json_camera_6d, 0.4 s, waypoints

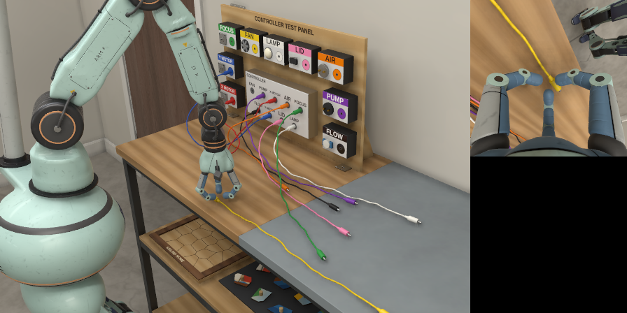R -43 110 1566, 6 89 45, -90 -15 41, 23, tips 0 -19 133, 17 10 133, -17 9 132. Base. Camera 828, -7 -89 -45
{"arm": {"position": [-0.043, 0.110, 1.566], "rotation": [-0.430, 0.435, -0.791, -0.901, -0.146, 0.409], "gripper": 0.023, "thumb": [0.000, -0.019, 0.133], "index": [0.017, 0.010, 0.133], "middle": [-0.017, 0.009, 0.132]}, "base": [0.000, 0.000, 0.000]}

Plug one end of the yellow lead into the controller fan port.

{"arm": {"position": [-0.042, 0.129, 1.576], "rotation": [-0.430, 0.437, -0.790, -0.900, -0.142, 0.412], "gripper": 0.023, "thumb": [0.000, -0.020, 0.133], "index": [0.017, 0.010, 0.132], "middle": [-0.016, 0.009, 0.133]}, "base": [0.000, 0.000, 0.000]}
